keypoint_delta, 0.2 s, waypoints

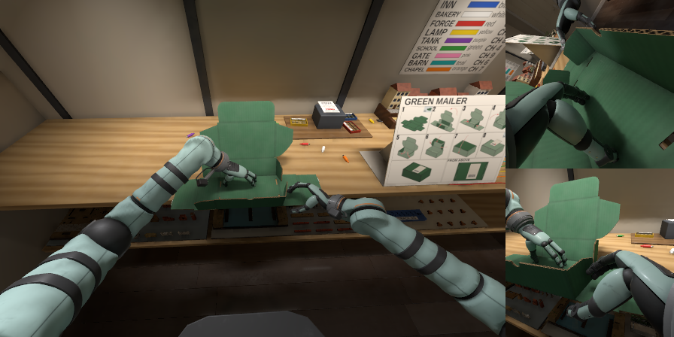R 126 473 316, -78 62 5, -4 -14 99, 56, tips 13 4 105, 17 72 105, 3 74 105. L -43 501 400, 1 99 15, -100 2 -4, 81, tips 14 9 102, 18 -89 104, 4 -90 105. Base. Head -3 39. Camera 1364, 0 72 69, 100 -1 0

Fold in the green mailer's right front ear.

R479499504500498492498498501t500500499i500502500m500500499 L501510501507499498487501498t503496501i500499500m501502501 B500500500
